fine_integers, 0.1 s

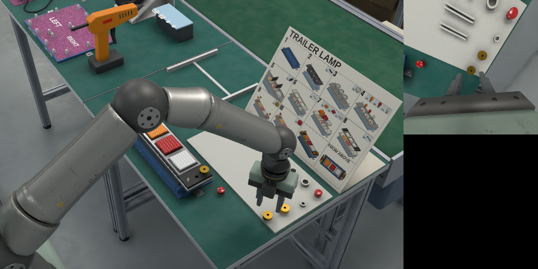R 643 -107 66, 0 0 -100, 50 -87 0, 40. Base. Camera 36 -634 1089, 42 57 -70, 81 -59 1
64282,-10657,6592,30330,8060,10,3996,0,0,0

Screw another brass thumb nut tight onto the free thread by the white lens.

64248,-10690,6094,30335,8035,12,3995,0,17,0
